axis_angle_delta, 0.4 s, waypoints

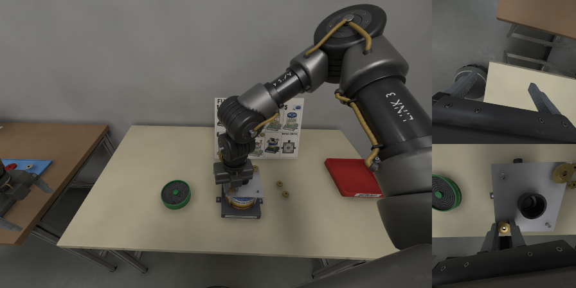R 419 -142 1013, 0 0 -100, -7 -100 0, 24. L 501 470 1012, 0 0 -100, 96 -28 0, 110. Base. Camera 130 -19 1520, 70 -17 -69, -24 -97 0

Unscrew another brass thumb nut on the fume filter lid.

right position: 0.0 0.0 0.3; gripper: 3.9
left position: 0.0 0.0 0.0
base: 0.0 0.0 0.0
